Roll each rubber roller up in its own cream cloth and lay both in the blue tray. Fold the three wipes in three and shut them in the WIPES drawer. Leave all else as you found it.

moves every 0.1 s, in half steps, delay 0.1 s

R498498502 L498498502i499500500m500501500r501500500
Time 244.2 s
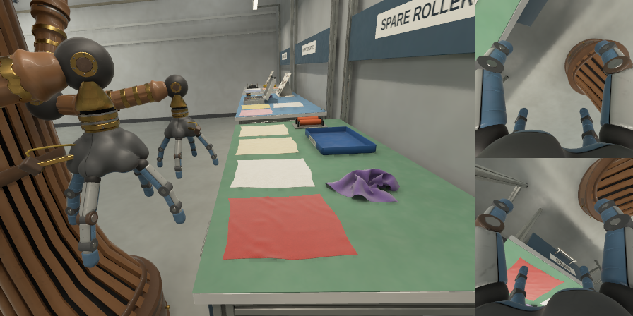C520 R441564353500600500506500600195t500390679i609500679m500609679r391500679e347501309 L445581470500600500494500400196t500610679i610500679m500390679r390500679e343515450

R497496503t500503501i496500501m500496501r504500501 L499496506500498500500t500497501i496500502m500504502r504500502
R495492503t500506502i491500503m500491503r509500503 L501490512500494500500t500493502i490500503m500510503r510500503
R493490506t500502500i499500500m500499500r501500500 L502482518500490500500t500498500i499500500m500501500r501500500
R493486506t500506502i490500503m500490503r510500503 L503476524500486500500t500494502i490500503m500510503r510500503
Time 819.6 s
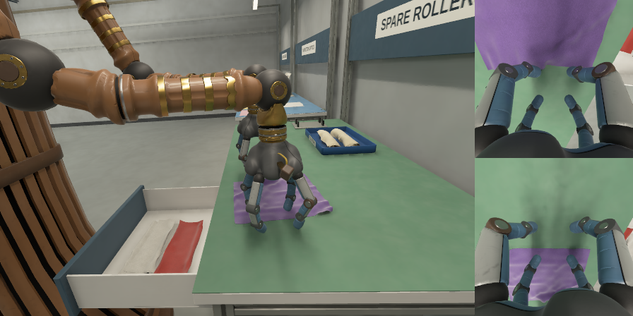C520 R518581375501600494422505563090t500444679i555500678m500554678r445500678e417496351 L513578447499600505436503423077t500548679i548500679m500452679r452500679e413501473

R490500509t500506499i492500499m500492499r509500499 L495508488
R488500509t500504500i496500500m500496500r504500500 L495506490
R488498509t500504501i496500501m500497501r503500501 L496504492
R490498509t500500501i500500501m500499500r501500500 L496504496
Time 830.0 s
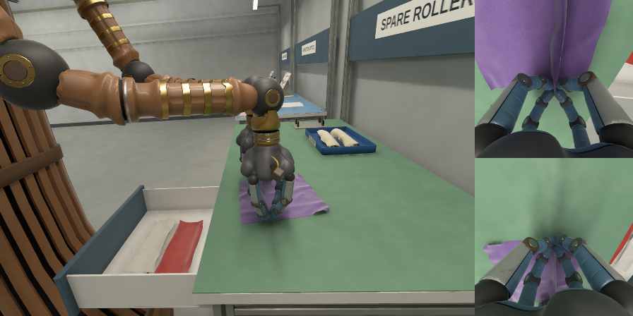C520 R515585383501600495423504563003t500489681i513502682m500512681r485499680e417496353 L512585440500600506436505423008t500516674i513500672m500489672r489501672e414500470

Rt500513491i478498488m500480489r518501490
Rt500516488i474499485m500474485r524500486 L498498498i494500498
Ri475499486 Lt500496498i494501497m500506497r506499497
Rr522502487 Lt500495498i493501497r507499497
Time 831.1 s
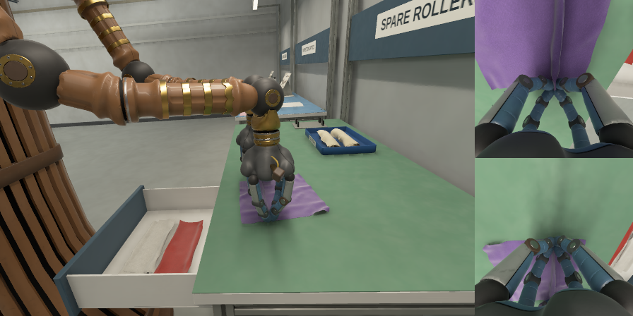C520 R515585383500600495423504563000t500491680i510500682m501510681r488498679e417496353 L512585439500600506436504423006t500515675i512499673m500489673r489501673e414500470

R498482500 L498484500
R498478500 L498482500m500509495
R498474500 L498480500
R498472500 L498478500
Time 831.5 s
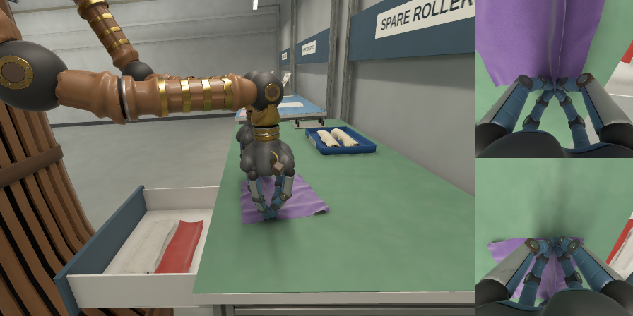C520 R515582383501600495423504563000t500491680i510500682m501510681r488498679e416496353 L512581439500600506436505423006t500515675i512499673m501489673r489501673e413501470

R498478498 L498484500r509499495
L498492500
R498498500
Lt500493497i491501495
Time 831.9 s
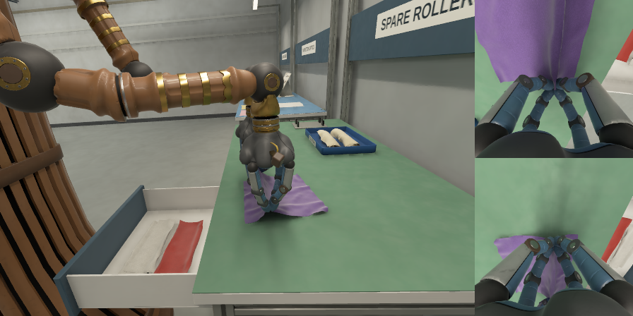C520 R515578382501600495423504563000t500491680i510500682m501510681r488498679e416497353 L512578439500600506436505423006t500515675i512499674m501490673r490501674e413501470

hold
Lm499509495
hold
R498496500 L496496500t500493496i490501495r509499495
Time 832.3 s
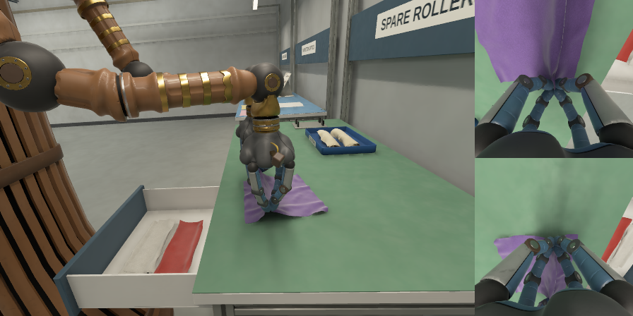C520 R515578383501600495423504563000t500491680i510500682m501510681r488498679e416496353 L512578439500600506436504423005t500514676i512499674m501490674r490501674e413501470

R498486500e506482502 L496486500e506484502
R498468500e506466502 L498470500e508466502
R498454498e506456500 L500454500m500510495e510456499
R496448498e506456500 L498446498e508456500
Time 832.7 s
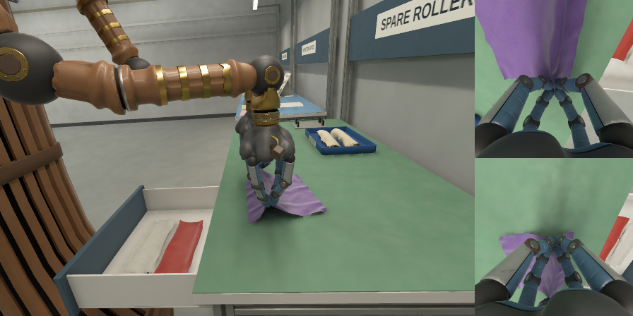C520 R515573383501600495423504563000t500491680i510500682m501510681r488498679e416493353 L512574440500600506436505423005t500514676i512499674m500490674r490501674e413498470

R496452500e506456500 L498452498e508456500
R498458500e508456502 L498460500t500492496m500510494r510498494e508456500
R498460498e508456502 L498460500i489501494e508456500
R498460500e508454502 L498460500e508456500
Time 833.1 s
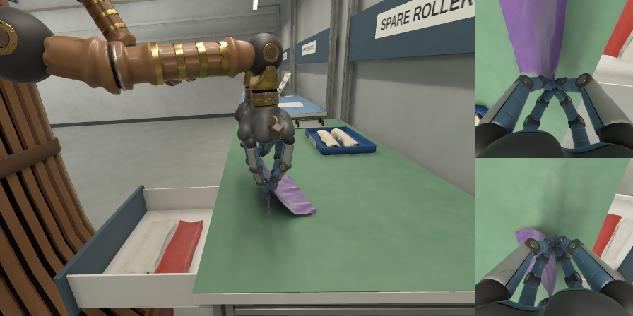C520 R515563383501600495423504563000t500491680i510500682m501510681r488498679e416485353 L512564439500600506436505423005t500514676i512499674m500490674r489502674e413489470

R498464500e508454500 L498462500e508456500
R498472500e510456501 L496472500r511498494e508458500
hold
hold
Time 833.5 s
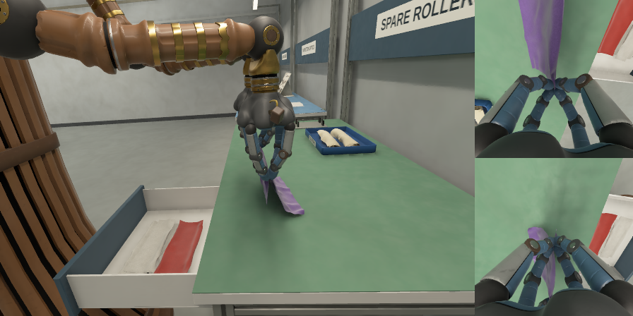C520 R515557383500600494423504563000t500491680i510500682m501510681r488498679e416476353 L512557439500600506436504423005t500514676i512499675m500490674r489502674e413480470

hold
hold
hold
hold
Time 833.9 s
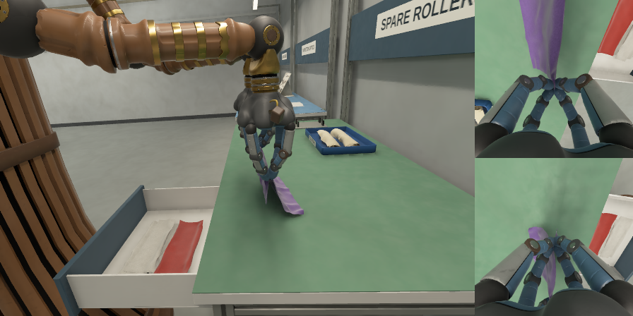C520 R515557383500600495423504563000t500491680i510500682m501510681r488498679e416475353 L512557439500600506436504423005t500514676i512499675m501490674r490502674e413479470

hold
R498492498 L498492500
R498484498500502500500 L500486500
R498480500 L500482498
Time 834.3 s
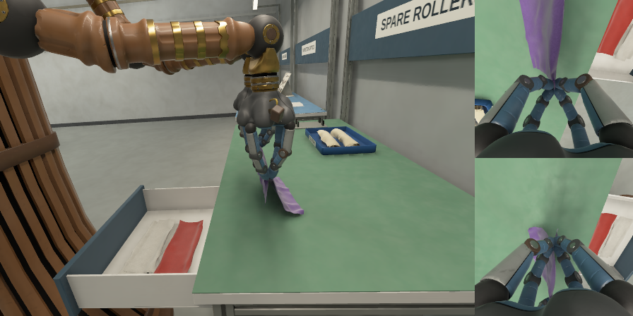C520 R515556383501600495423504563000t500491680i510500682m501510681r488498679e416475353 L512556440500600506436504423005t500514676i512499675m501490674r490502674e413479470

R496478500 L500478498500502500500
R498474498 L498476500
R498470498500502500500 L498472500
R498468498 L500470498500502500500
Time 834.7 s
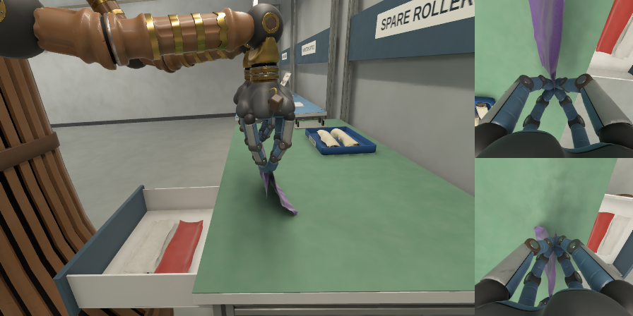C520 R515551382501600495423504564000t500491680i510500682m501510681r488498679e415476353 L512552439500600506436504424005t500514676i512499675m501490674r490502674e413479470

R498468498500502500500 L500470498
R496466496500502500500 L498466496500502500500
R494464496500502500500 L494464496
R486462495500502500500 L490460495500502500500
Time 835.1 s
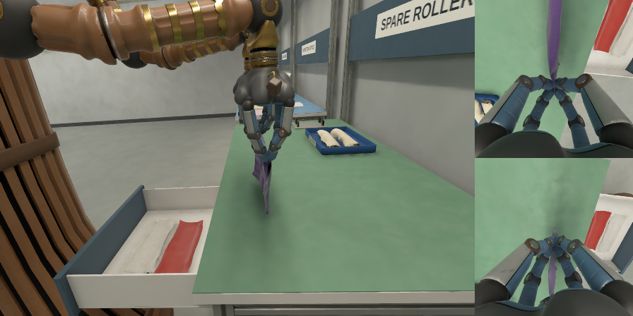C520 R515544382501600495425504565000t500491680i510500682m501510681r488498679e415476352 L512545439500600506435504425005t500514676i512499675m501490674r490502674e413479470

R478462493500504500500 L482460493500504500500
R472468491 L476468493
R465478490498504502500 L472478491500504502500
R464486492 L470486492
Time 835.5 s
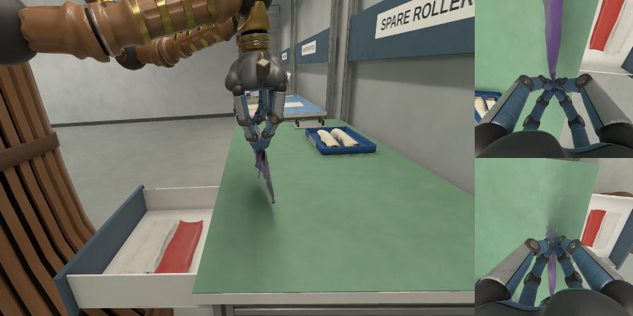C520 R511537381501600495426504567000t500491680i510500682m501510681r488498679e411478351 L509538438501600505433505426005t500514676i512499675m501490674r490502674e411480470

R464492494500502502500 L468492492
R460494492 L462496492500502500500
R456496492500502500500 L458496492
R456498492 L456496492500502500500
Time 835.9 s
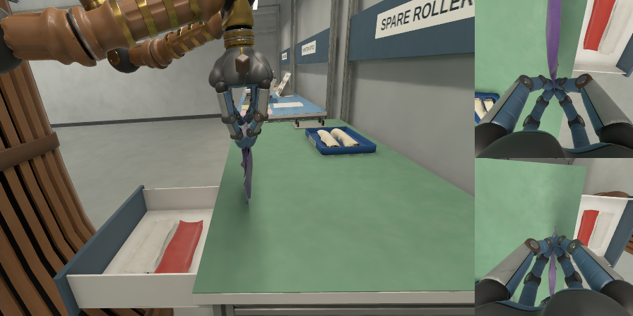C520 R502535379501600495427504568000t500491680i510500682m501510681r488498679e404481351 L501536435501600505431504427005t500514676i512499675m501490674r490502674e405482469

R456498492500502500500 L456496492502502500500
R456498492500502502500 L458498492502502502500
R456498494498502502500 L458500492500502502500
R456502494498502500500 L458502494500502500500
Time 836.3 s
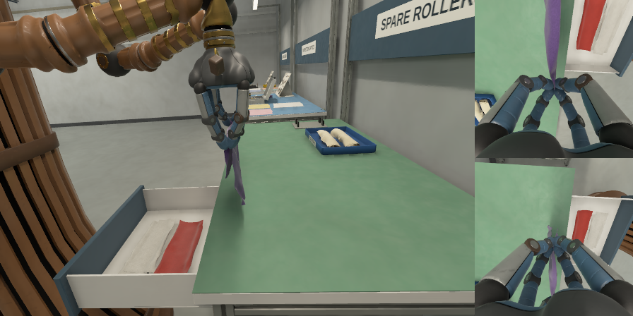C520 R493534377501600495428504569000t500491680i510500682m501510681r488498679e395484351 L493535434500600506431504428005t500514676i512499675m501490674r490502674e397485468

R454504496500502500500 L456506494500502500500
R452506496 L454508494
R452508494500502502500 L454510494500502500500
R452512494 L458514496
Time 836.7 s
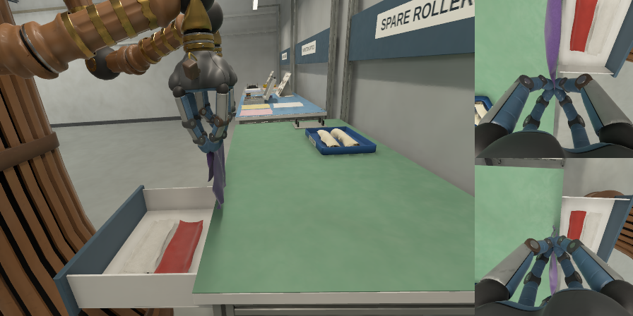C520 R484535376501600495429504570000t500491680i510500682m501510681r488498679e385486351 L484537433501600505430504429005t500514676i512499675m501490674r490502674e388487467

R456514496498502500500 L462516496
R462516498 L468518498502502502500
R468518498500502500500 L474520499
R474522497 L482522499500502500500
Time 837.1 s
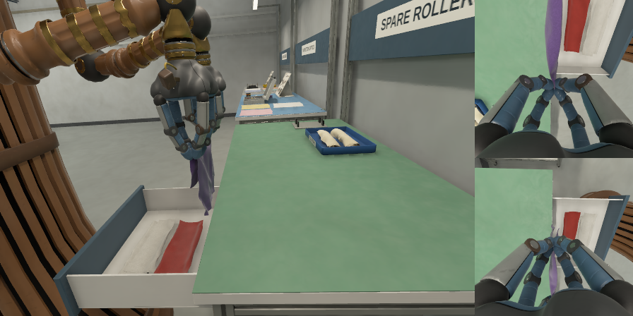C520 R474539375500600494430504571000t500491680i510500682m500510681r488498679e375488352 L475541432500600506428504430005t500514676i512499675m501490674r490502674e380488466

R482524499 L486526499
R486530501 L488532499
R490536501 L490538499
R492542500 L492542500
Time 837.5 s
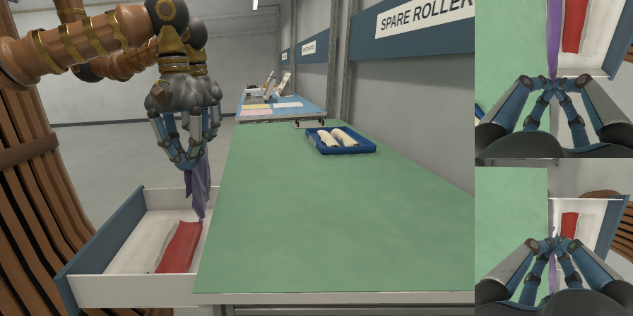C520 R470544375500600495431504572000t500491680i510500682m500510681r488498679e370488352 L472546432500600506428504431005t500514676i512499675m501490674r490502674e376488466

R492544500 L494542500
R492542500 L494540500
R494540500 L494538500
R496538500 L496536500
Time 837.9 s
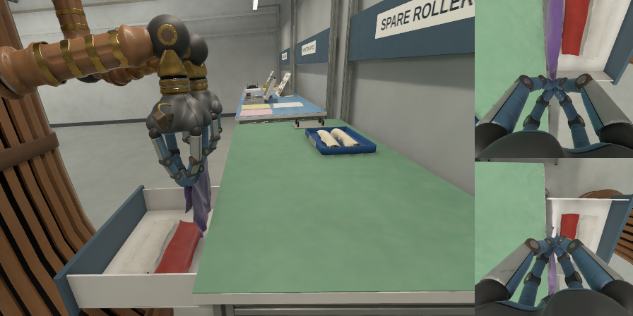C520 R469555375500600495431504572000t500491680i510500682m500510681r488498679e368488353 L471557431500600506428504431005t500514676i512499675m501490674r490502674e374488465

R496538500 L496534500
R498534500 L496532500
R498532500 L498530500
R496528500 L498526500
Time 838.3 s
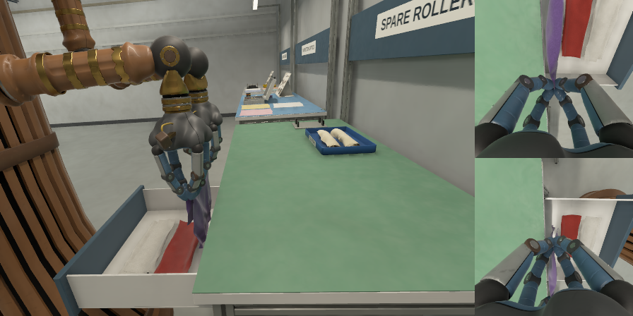C520 R469564375500600495430504572000t500491680i510500682m500510681r488498679e368488353 L471565431500600506428504431005t500514676i512499675m501490674r490502674e374488465

R496524500 L498522500
R496522500 L496520500
R498518500 L498518500
R498516500 L498516502
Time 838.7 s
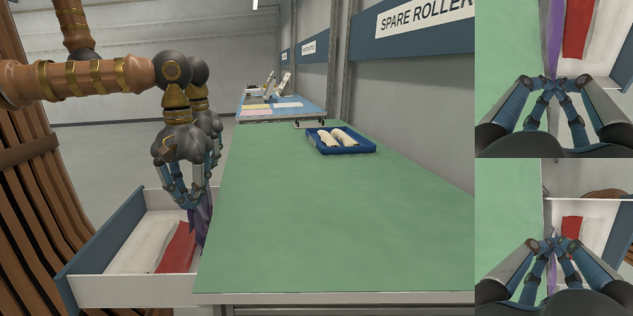C520 R468569375500600495430504572000t500491680i510500682m500510681r488498679e368488353 L471570431500600506428504431005t500514676i512499675m501490674r490502674e374488465

R500512500 L498512502
R500506500
L498500500
hold
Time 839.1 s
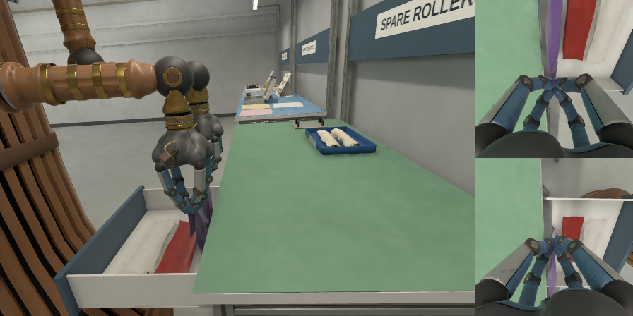C520 R469572375500600495431504572000t500492680i510501682m500510681r488498679e368488353 L471573432500600506428504431005t500514676i512499675m501490674r490502674e374488465

hold
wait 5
R494502500 L494502500
R490508501 L490508501
R486512501 L486514501
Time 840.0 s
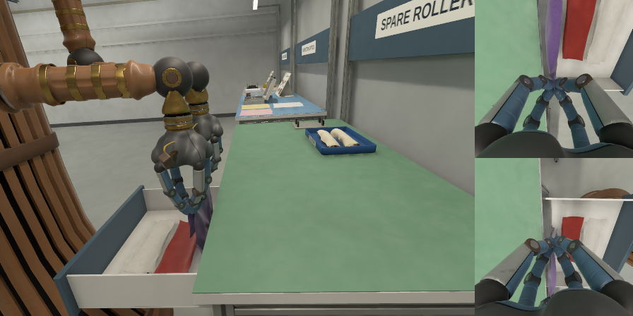C520 R468572375500600495431504572000t500492680i510501682m500510681r488498679e368488353 L471573432500600506428504431005t500514676i512499675m501490674r490502674e374488465

R482514501 L484516501
R480518501 L480518501
R476520501 L476520501
R474518501 L474520501
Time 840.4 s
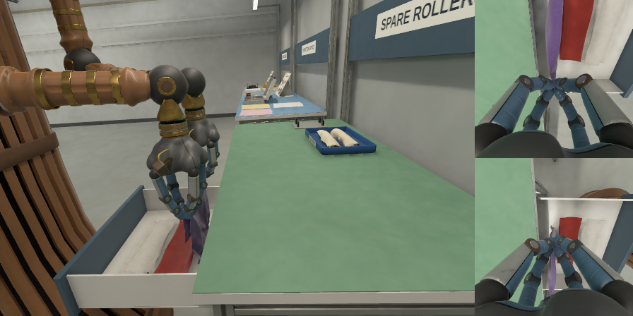C520 R464576375500600495431504572000t500492680i510501682m500510681r488498679e365488353 L467577432500600506428504431005t500514676i512499675m501490674r490502674e371488465

R476516501 L476518501500500498500
R474516499 L474516499
R472516499 L472514499
R472514501 L472514501
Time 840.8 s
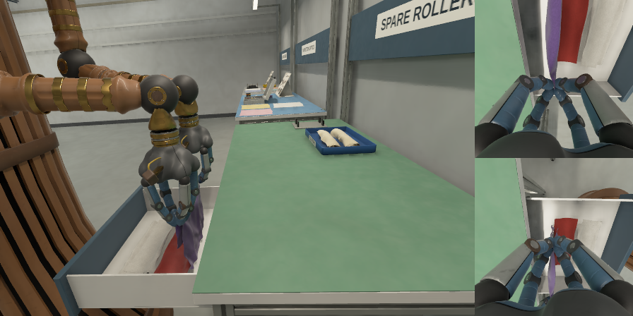C520 R459580375500600495430504572000t500492680i510501682m500510681r488498679e361488353 L461581432501600506428504431005t500514676i512499675m501490674r490502674e366488465

R472514501 L472514501
R470514502 L470514502
R472514501 L472514501
R472514501 L470514502
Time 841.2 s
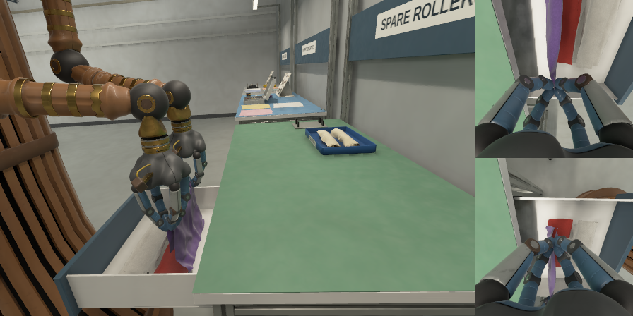C520 R453583375500600495431504572000t500492680i510501682m500510681r488498679e356488354 L456585432501600506428505431005t500514676i512499675m501490674r490502674e361488464

R470514502 L470514502e478496491
R470512502 L472512501e478496491
R470512502 L472512499
R474512501 L474512499
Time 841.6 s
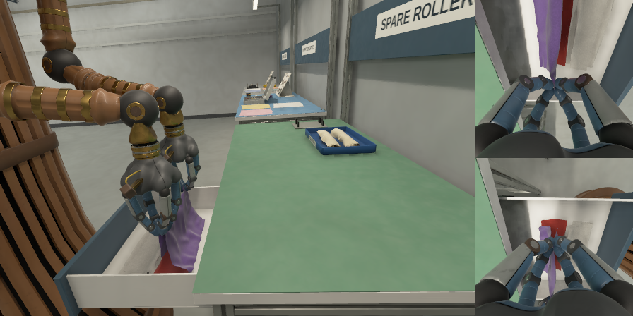C520 R447587376500600495431504572000t500492680i510501682m500510681r488498679e351488354 L450588432501600506428505431005t500514676i512499675m501490674r490502674e356487463

R478510501 L476510501
R480508501 L480506501
R486504501 L486504501
R492502500
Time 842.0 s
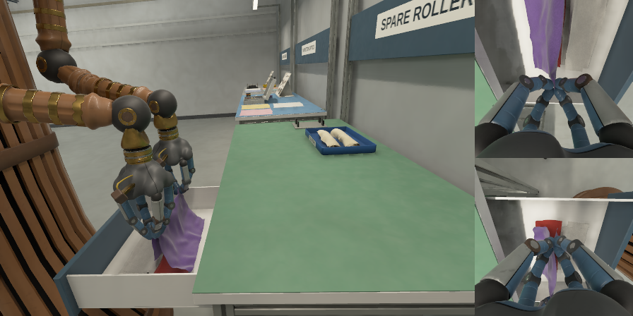C520 R443589376500600495431504572000t500492680i510501682m500510681r488498679e347487354 L445590432501600506428505431005t500514676i512499675m501490674r490502674e352487462

L496500500
hold
hold
hold
hold
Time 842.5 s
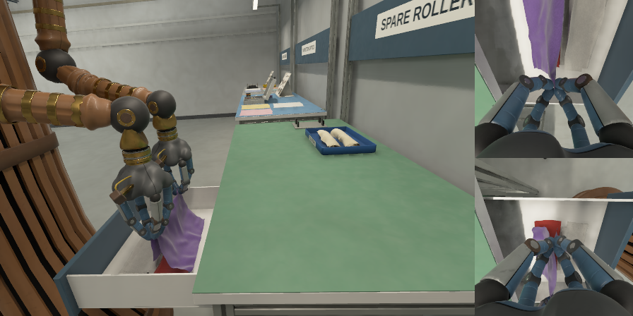C520 R442589376500600495431504572000t500492680i510501682m500510681r488498679e346487354 L445590432501600506428505431005t500514676i512499675m501490674r490502674e351487462

R494500500 L494500500
R490500501500498502500 L490502503
R486502503 L486504503500498500500
R486506503 L486506501
R488510501 L488508503m499511494
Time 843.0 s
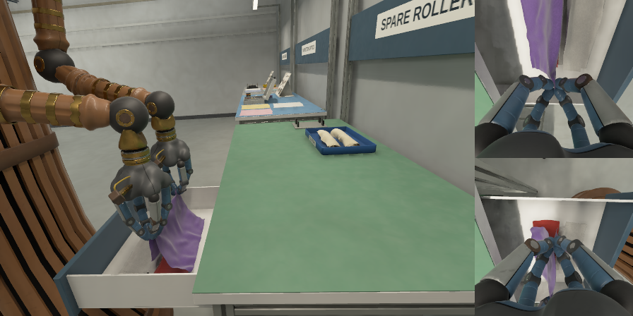C520 R441589376499600495430503571000t500492680i510501682m500510681r488498679e345487354 L443591433501600506428505430005t500514676i512499675m501490674r490502674e350486462

R492514500 L492512502
R494518502 L494518502
R498520504 L496520504t500491495
R500520504 L502520504
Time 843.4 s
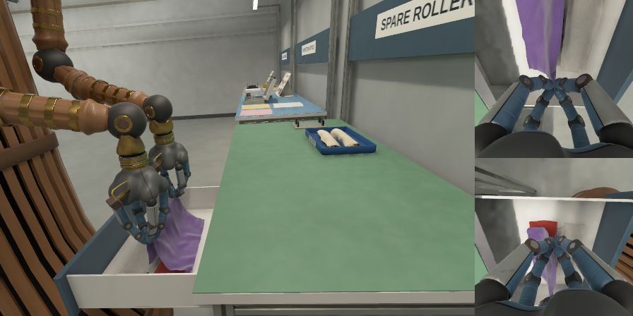C520 R439593376499600495430503571000t500492680i510501682m500510681r488498679e345487354 L441594433501600506429505430005t500514676i512499675m500490675r490502675e349486462

R506518502 L504518502
R510516501 L510516501i488501493
R514514501 L512516501
R512516501 L514516501
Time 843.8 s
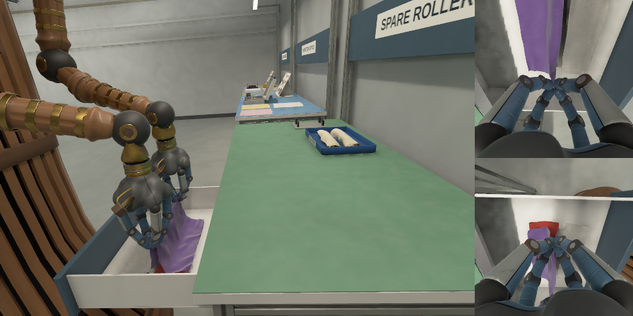C520 R440597377499600495430503571000t500492680i510501682m500510681r488498679e348487354 L442598434501600506429505430005t500514676i512499675m500490675r490502675e352487463

R512516499 L512516501
R512514499 L512516501
R512514501 L512514501500500500500
R514514501 L514514501
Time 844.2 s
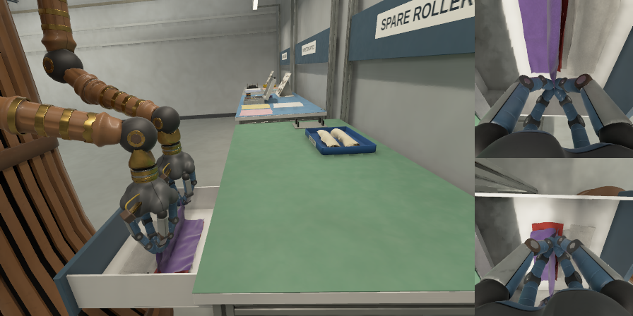C520 R444601377499600495430503571000t500492680i510501682m500510681r488498679e353488354 L446602434501600506429505430005t500514676i512499675m500490675r490502675e357488463

R514514499 L512514499
R512514499 L512514499
R512516501 L512514501
R514514501 L512516501
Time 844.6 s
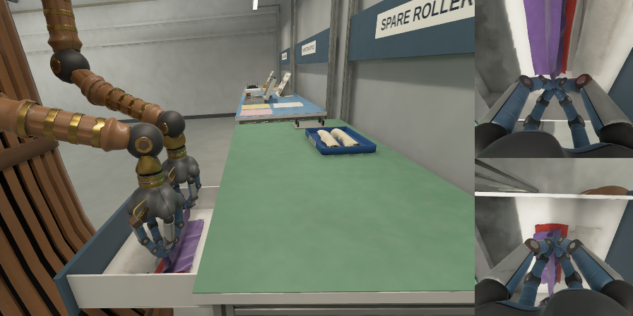C520 R446604377499600495430503571000t500492680i510501682m500510681r488498679e358488353 L449605434500600506429505430005t500514676i512499675m500490675r490502675e362488464

R510514499 L512516499
R510516499 L512514499
R510514501 L510514499
R508512502 L508512502
